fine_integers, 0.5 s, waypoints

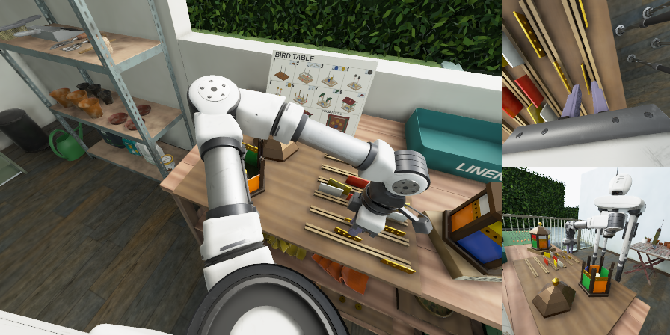R 522 -213 78, 0 0 -100, -94 34 0, 20. Base. Camera 247 14 577, 65 12 -75, 18 -98 0
52178,-21263,7825,-18003,25695,34,2028,0,0,0

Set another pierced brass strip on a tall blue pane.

52234,-21185,3887,-18004,25720,-20,2028,-17,-15,-1
